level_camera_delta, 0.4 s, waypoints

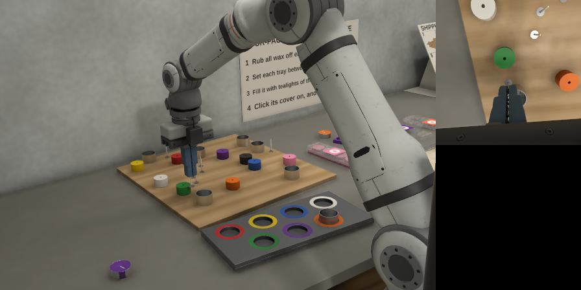R -90 445 1049, 0 100 0, 85 0 53, 2. Base. Camera 529, -2 35 94, 100 6 0

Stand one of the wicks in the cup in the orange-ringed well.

R549469476500500500503
